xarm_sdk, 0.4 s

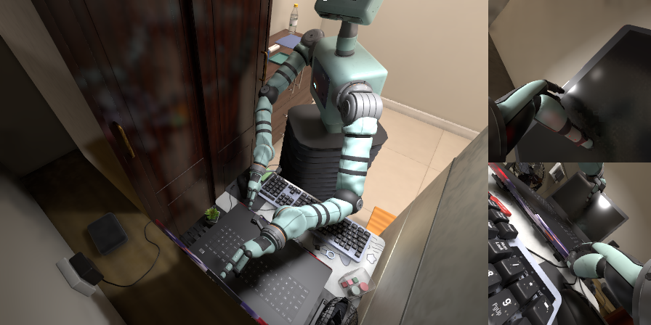R 404 323 22, 21 40 -89, 42 79 45, 0, tips 27 65 80, 24 92 101, 4 34 54. L 497 669 267, 67 58 -47, -35 -31 -88, 66, tips 12 11 103, 11 -100 99, 5 -37 62. Camera 495 842 836, -8 -67 -74, -100 9 2
right.set_servo_cartesian([403.7, 322.9, 21.9, 153.4, -0.2, 151.9])
right.set_gripper_position(0)
right.move_thumb(27.5, 65.5, 79.7)
right.move_index(24.3, 91.9, 101.4)
right.move_middle(4.4, 33.8, 54.0)
left.set_servo_cartesian([497.4, 669.3, 267.4, -118.0, -0.1, -49.0])
left.set_gripper_position(699)
left.move_thumb(12.4, 10.6, 103.2)
left.move_index(10.9, -99.7, 98.5)
left.move_middle(5.4, -36.8, 62.2)

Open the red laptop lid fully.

right.set_servo_cartesian([404.1, 321.9, 17.7, 154.1, 0.0, 151.8])
right.move_thumb(28.1, 65.7, 79.9)
right.move_index(22.3, 76.9, 105.4)
right.move_middle(4.4, 33.8, 53.9)
left.set_servo_cartesian([517.0, 688.0, 261.7, -119.9, 0.1, -46.7])
left.set_gripper_position(676)
left.move_thumb(12.4, 10.7, 103.4)
left.move_index(12.7, -94.7, 101.2)
left.move_middle(5.7, -36.8, 62.7)
